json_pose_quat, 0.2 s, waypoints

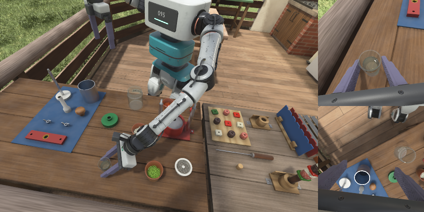R 422 -126 333, 0 0 -100, 0 100 0, 128. L 743 277 33, 61 -35 -71, -50 -87 0, 58. Base. Camera 764 568 670, -51 -44 -74, -70 71 6
{"right": {"position": [0.422, -0.126, 0.333], "rotation": [0.000, 0.000, -1.000, 0.000], "gripper": 0.128}, "left": {"position": [0.743, 0.277, 0.033], "rotation": [0.100, 0.892, -0.239, 0.370], "gripper": 0.058}, "base": [0.000, 0.000, 0.000]}

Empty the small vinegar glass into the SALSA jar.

{"left": {"position": [0.743, 0.278, 0.033], "rotation": [0.099, 0.892, -0.239, 0.370], "gripper": 0.032}}
